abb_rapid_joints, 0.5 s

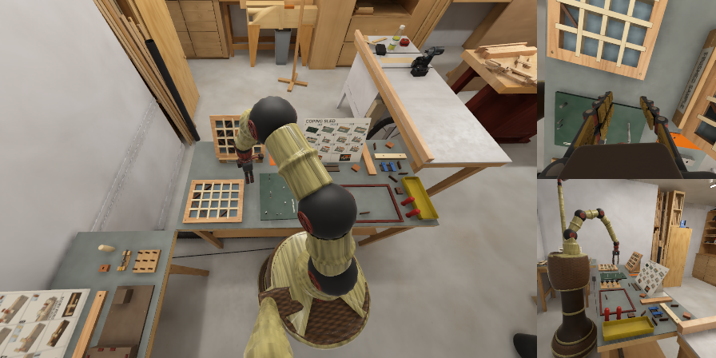R joints -17 29 35 84 1 31 -79, 590 177 988, 0 1 -100, 100 9 0, 54. Torso joints 416. Base. Camera 45 180 1890, 48 -11 -87, -22 -98 0
MoveAbsJ [-17.2,29.5,35.3,83.9,1.2,31.1,-78.8], vmax, fine, tool0;
g_MoveTo 54.4;
Set_torso [416.3];
Set_base [0.0,0.0,0.0];

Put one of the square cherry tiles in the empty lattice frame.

MoveAbsJ [-4.2,27.0,36.7,87.1,0.3,29.4,-79.6], vmax, fine, tool0;
